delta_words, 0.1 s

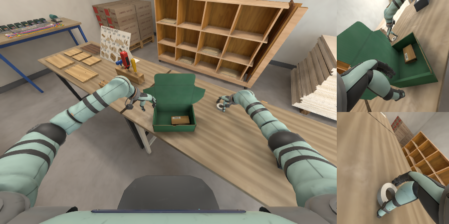R 369 592 522, 0 100 0, -20 0 98, 74, tips 12 -2 105, 18 83 106, 4 85 105. L -108 473 405, 0 100 0, -87 0 -50, 44, tips 12 -11 105, 17 -67 105, 4 -68 105. Base. Head 0 49. Camera 609, 0 78 62, 100 0 0

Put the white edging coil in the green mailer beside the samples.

R down 5 tipaway 0 close 11t501504501i500498501m500497500 L right 0 tipaway 0 close 1t500500500i500500500m500500500 B500500500
